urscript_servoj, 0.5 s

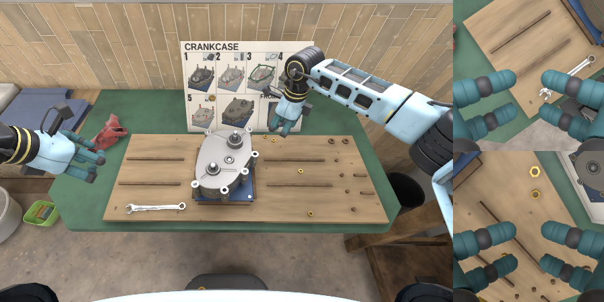R joints 76 32 -82 74 -101 88 -104, 555 -178 104, -2 0 -100, 82 -58 -1, 19, tips 19 -17 108, 19 18 108, -19 18 108, -19 -18 108. L joints 71 106 -74 141 -88 55 -90, 382 292 208, 41 -29 -87, -58 -81 0, 19, tips 19 18 109, 19 -18 109, -19 -18 109, -19 18 109. Torso joints 785. Base. Head 0 55. Camera 125 1 604, 57 0 -82, 0 -100 0
servoj([1.3207, 0.5601, -1.4260, 1.2912, -1.7667, 1.5333, -1.8082]) # right
rq_move(211) # right
set_thumb([0.019, -0.017, 0.108]) # right
set_index([0.019, 0.018, 0.108]) # right
set_middle([-0.019, 0.018, 0.108]) # right
set_ring([-0.019, -0.018, 0.108]) # right
servoj([1.2444, 1.8520, -1.2916, 2.4570, -1.5426, 0.9539, -1.5779]) # left
rq_move(211) # left
set_thumb([0.019, 0.018, 0.109]) # left
set_index([0.019, -0.018, 0.109]) # left
set_middle([-0.019, -0.018, 0.109]) # left
set_ring([-0.019, 0.018, 0.109]) # left
set_torso([0.785])
set_base([0.000, 0.000, 0.0000])
set_head([0.0003, 0.9613])

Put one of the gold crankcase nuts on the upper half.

servoj([1.2319, 0.4946, -1.4640, 1.1438, -1.8176, 1.3971, -1.8648]) # right
rq_move(210) # right
set_thumb([0.019, -0.018, 0.109]) # right
set_index([0.019, 0.018, 0.109]) # right
set_middle([-0.019, 0.018, 0.109]) # right
set_ring([-0.019, -0.018, 0.109]) # right
servoj([1.2444, 1.8525, -1.2921, 2.4568, -1.5412, 0.9532, -1.5795]) # left
set_head([0.0018, 0.9609])
